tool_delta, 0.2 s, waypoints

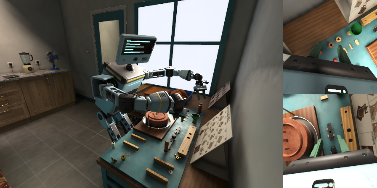R 276 499 809, 24 88 41, 86 0 -52, 46. L 581 462 1128, 12 86 -49, -97 0 -23, 50. Base. Camera 651, 0 35 94, 100 -1 0

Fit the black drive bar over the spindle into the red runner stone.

R498500500500500500500 L501501500500500501500 B499523500
